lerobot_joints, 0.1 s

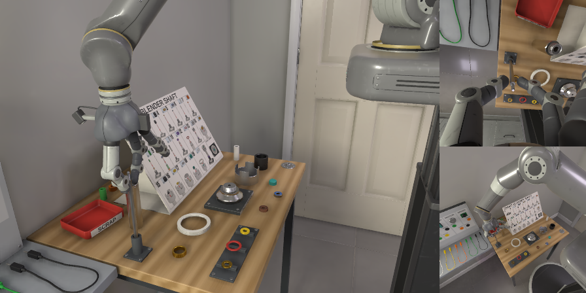R joints -33 54 0 86 -17 48 110, 580 326 979, 0 -5 -100, 6 -100 5, 14, tips 0 -19 176, 30 124 157, 0 18 178, -30 122 159. Torso joints 949. Base. Camera 155 885 1326, 33 -87 -38, -94 -35 -1
{"j1.pos": -33.1, "j2.pos": 53.9, "j3.pos": 0.2, "j4.pos": 85.9, "j5.pos": -16.6, "j6.pos": 48.4, "j7.pos": 109.8, "grip.pos": 9, "thumb_x.pos": 0.0, "thumb_y.pos": -19.4, "thumb_z.pos": 175.7, "index_x.pos": 30.3, "index_y.pos": 124.5, "index_z.pos": 156.9, "middle_x.pos": 0.0, "middle_y.pos": 18.3, "middle_z.pos": 177.7, "ring_x.pos": -30.3, "ring_y.pos": 122.1, "ring_z.pos": 159.4, "t1.pos": 948.8, "forward.pos": 0.0, "left.pos": 0.0, "turn_left.pos": 0.0}

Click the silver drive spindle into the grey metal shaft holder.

{"j1.pos": -33.1, "j2.pos": 53.9, "j3.pos": 0.2, "j4.pos": 85.9, "j5.pos": -16.6, "j6.pos": 48.4, "j7.pos": 109.8, "grip.pos": 5, "thumb_x.pos": 0.0, "thumb_y.pos": -14.4, "thumb_z.pos": 175.7, "index_x.pos": 30.3, "index_y.pos": 125.1, "index_z.pos": 157.3, "middle_x.pos": 0.0, "middle_y.pos": 14.3, "middle_z.pos": 177.7, "ring_x.pos": -30.3, "ring_y.pos": 125.3, "ring_z.pos": 156.3, "t1.pos": 948.8, "forward.pos": 0.0, "left.pos": 0.0, "turn_left.pos": 0.0}
